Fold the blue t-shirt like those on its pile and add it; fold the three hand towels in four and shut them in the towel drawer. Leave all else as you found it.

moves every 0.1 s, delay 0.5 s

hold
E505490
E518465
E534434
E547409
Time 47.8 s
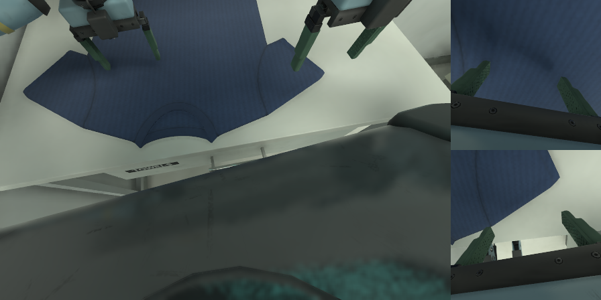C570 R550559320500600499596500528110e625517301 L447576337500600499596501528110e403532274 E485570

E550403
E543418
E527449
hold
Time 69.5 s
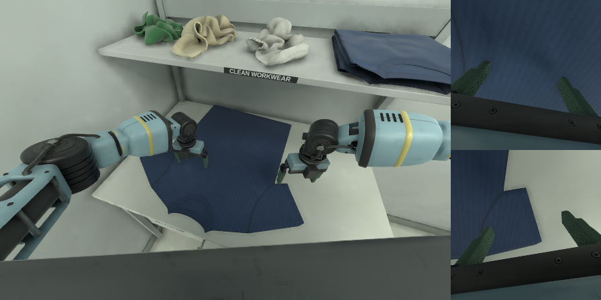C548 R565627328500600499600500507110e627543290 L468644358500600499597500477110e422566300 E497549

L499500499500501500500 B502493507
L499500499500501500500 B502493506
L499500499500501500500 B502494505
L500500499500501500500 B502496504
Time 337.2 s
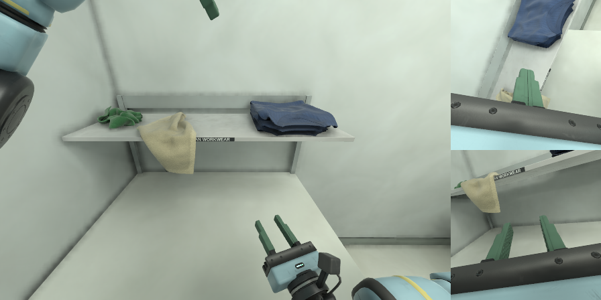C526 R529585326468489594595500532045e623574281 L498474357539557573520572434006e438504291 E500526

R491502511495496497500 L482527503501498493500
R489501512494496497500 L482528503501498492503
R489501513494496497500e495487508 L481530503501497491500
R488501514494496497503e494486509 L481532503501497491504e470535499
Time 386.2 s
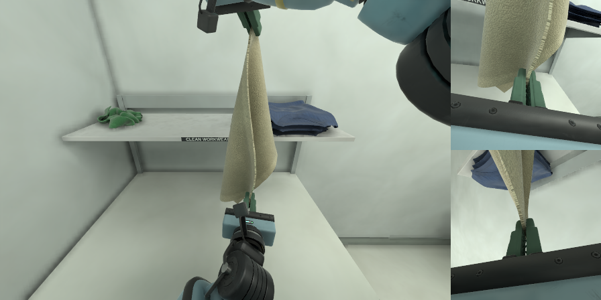C526 R520480364541545579412497548004e552492280 L521579341518504598598504482003e457624260 E500526

R508513502497496505500 L481505493497502505500e479501501
R508514502497496506500 L480505494497502506500
R509514502497496506500e525504502 L479504495497503506500
R510516501498496506500 L479505496497503506500
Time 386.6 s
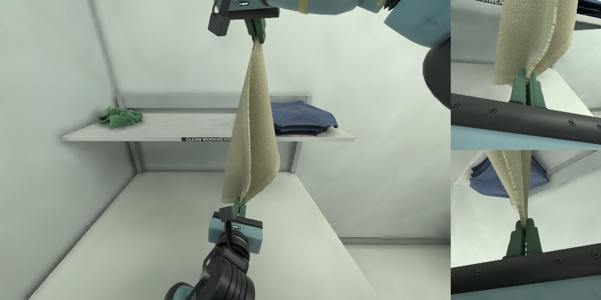C526 R523483365535549580410493543004e559493281 L515580338520508598597508479003e452626259 E500526

R510516501499497507500 L480505497498503507500
R510518501500499509500 L480505499499503509500
R510518501501500510500 L479503500500502510500
R510519501502501510500 L479503499500502510500
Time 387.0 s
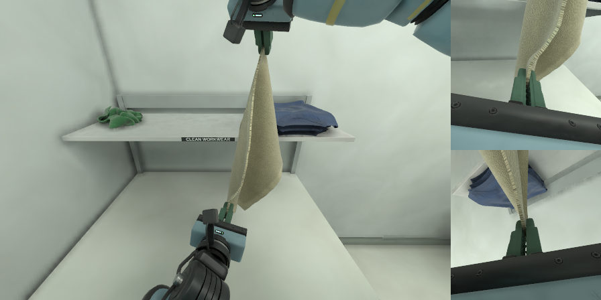C526 R527490366525555579408487538004e572495284 L505583335523515596595516474003e440626259 E500526

R510519501502501510500 L480504499500503510500
R510519500502500510500 L480504500500503509500
R510520500501500510500 L481504501500502509500
R509520500501501510500e523513499 L482503501500502509500
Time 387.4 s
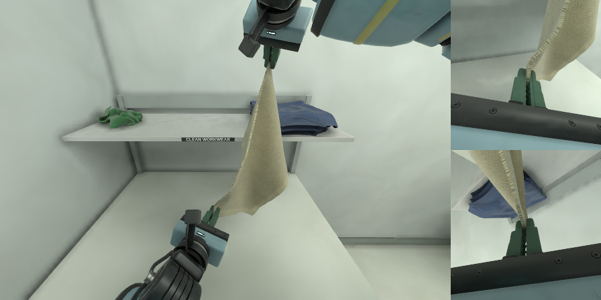C526 R531497367517558580409477536004e581498285 L497585334525519595592526470003e432626259 E500526

R508520500502501509500e522511497 L483503502500503509500
R508520500502500508500e520513499 L484502502500503508500
R507519499501500508500 L485501502500502508500
R507519499501500508500 L486503503500502507500
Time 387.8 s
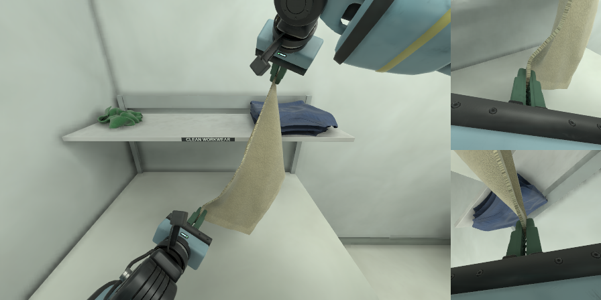C526 R536506367507558581415461535004e595506287 L487587334526524594585540466003e418622259 E500526

R507516499501500507500 L487502503500502506500e481489501
R506515500501501506500 L489502503500501506500e483489501
R505514500501501505500 L490501503500501506500e487491500
R504512499501500505500 L491501503500501505500e489493500
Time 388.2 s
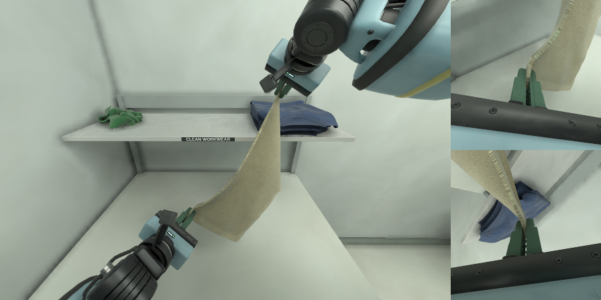C526 R540515367501556583422449535004e604511286 L480588334526527593578551463003e408618259 E500526

R504511499500500504500 L493502503500501504500
R503508499500500503500 L495501503500501503500
R501505499501500502500 L496500502500501502500
R501503500
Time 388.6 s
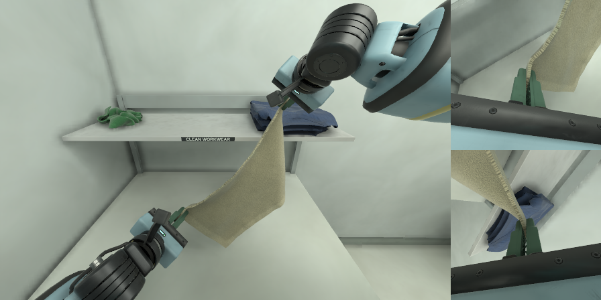C526 R542522367496554584427441535004e610517286 L474589336526529592572557462003e401614260 E500526

hold
hold
hold
R500500500
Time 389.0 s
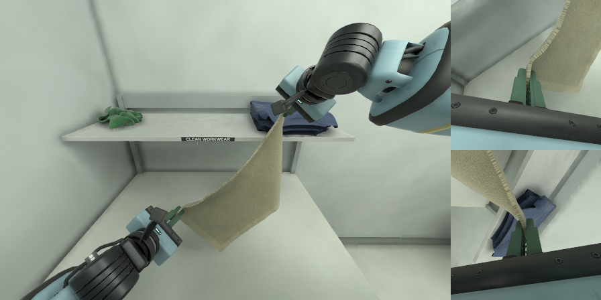C526 R544526366493553584430437534004e613520285 L472589337526531592569561460003e397611259 E500526

hold
hold
R501503500500501501500 L498500500500501501500
R502506499499501502500 L496499501500501502500
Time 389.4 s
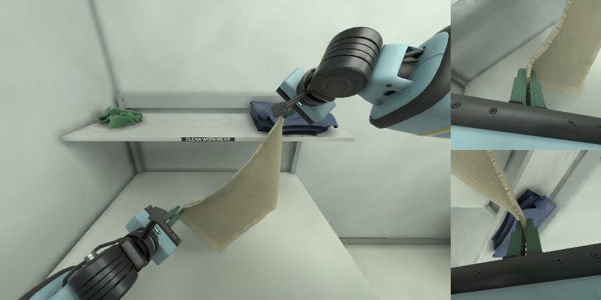C526 R544526366493553584430437534004e614520285 L472589337526531592569561460003e397611259 E500526

R503508499499502503500 L495498501499502503500
R504509498499503504500 L494498501499502504500
R505512498498503504500 L492498502499502505500
R506515497498504505500 L491497502498503506500
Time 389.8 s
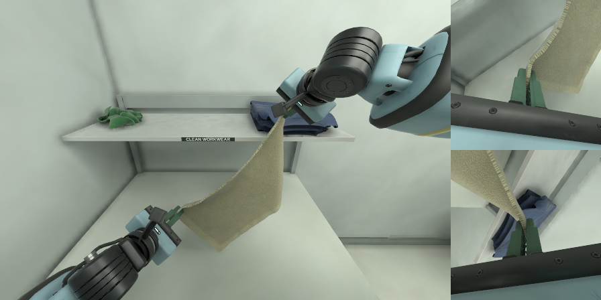C526 R544526366493553584431437535004e614520285 L471589337526531591568561460003e397611259 E500526

R507517496498505506500 L489497502498504506500
R507518496498505506500 L489496502498504507500
R506519495497505506500 L489495502497504508500
R507520493497506507500 L489494502497504508500
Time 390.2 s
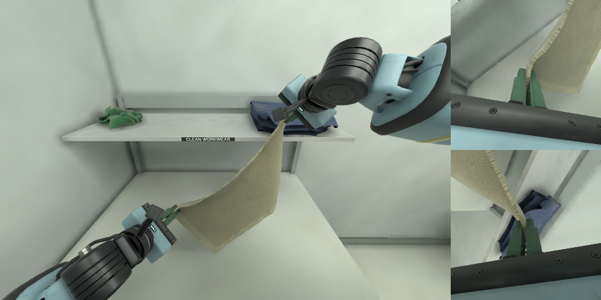C526 R545530366494555584435434538004e615522285 L469588337527533591564564458003e394609260 E500526

R507521492497506508500e509507495 L489494502497505508500
R506522491497506508500 L489494502497505508500
R506521490497506508500 L489493502497505509500
R506522490496507508500 L490493502497505509500
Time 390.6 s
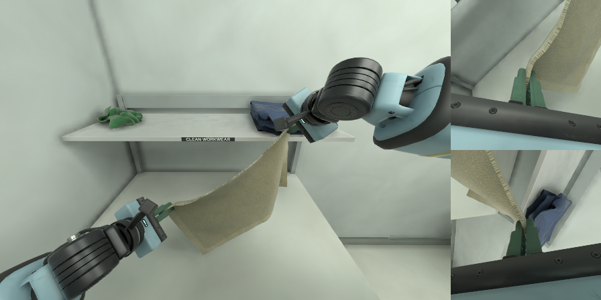C526 R548538364495557582444430545004e618526284 L464587338528539588555568452003e388603261 E500526

R505522490496507508500 L492493502497505509500
R504521489496506508500 L493493502497505509500
R503521488496506508500 L493492502497506509500
R502520488496507507500 L494492501496506509500
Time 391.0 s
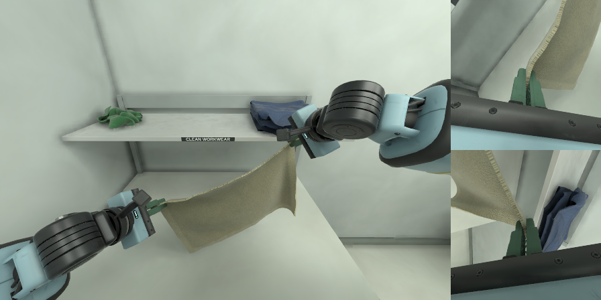C526 R552548360496560580459426554004e623531282 L459584339529547583541572445003e381592263 E500526

R502519487495507506500 L495492500495505508500
R502518487494506506500 L496492500494505507500
R501516487494505506500 L497492500494505506500
R501514486494505506500 L498493500494504506500
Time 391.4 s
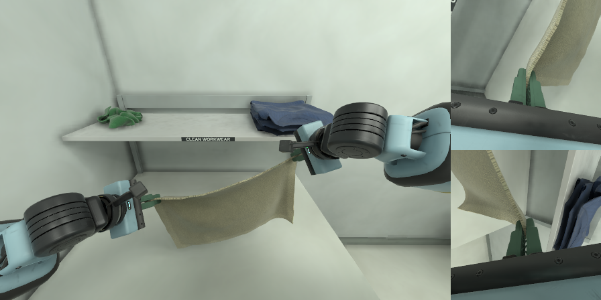C526 R554558355496565576474426562004e626535280 L455580340529555578526574438003e379585265 E500526

R501513487495505505500 L498494500495504506500
R501512488496504504500e503502497 L498494500496504505500
R501510490496503503500e504499496 L499494500496503504500
R501508491497503503500 L499495500496502504500
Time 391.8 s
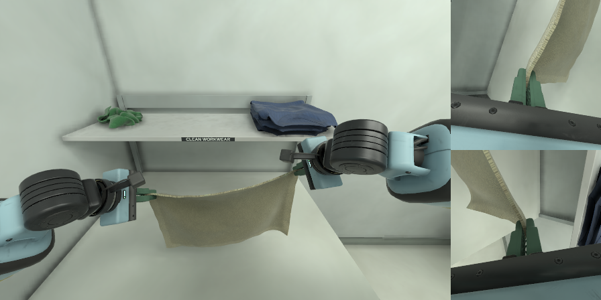C526 R554566349497570571487429569004e627538279 L453577340528564571513571431003e379579270 E500526

R500506493498502503500 L499496500497502503500
R500505495498502502500 L500497500498502502500
hold
R500501499
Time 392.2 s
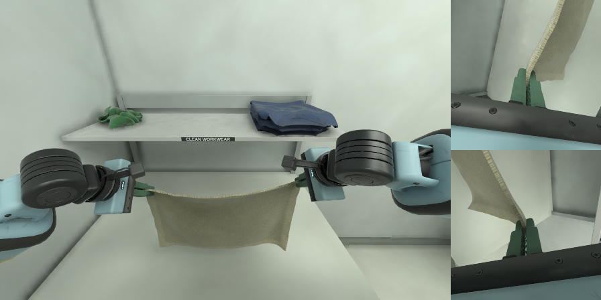C526 R555571344496575566496434575004e629539278 L453574340527571565504566425003e380575274 E500526

hold
hold
hold
E500506
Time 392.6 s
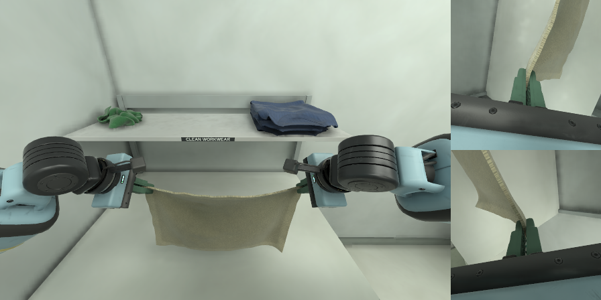C526 R555573341496576564500436577004e630540278 L453573340526574562500564423003e381574276 E500526

E500527
E500552
E500566
E500558
